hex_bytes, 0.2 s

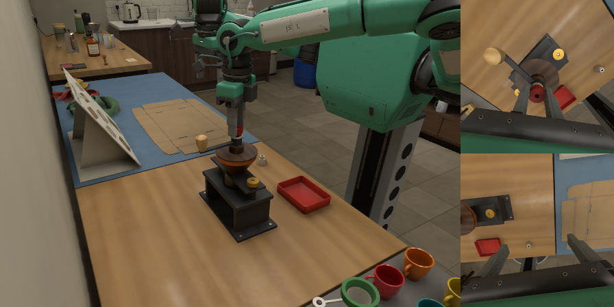R -58 263 933, 0 100 0, -55 1 83, 110. L 15 321 707, 0 100 0, 46 1 89, 27. Base. Camera 568, 0 48 88, 100 -1 0

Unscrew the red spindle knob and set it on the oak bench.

8008008008008008000007FA7FE7FD8007F526FFFF800800800
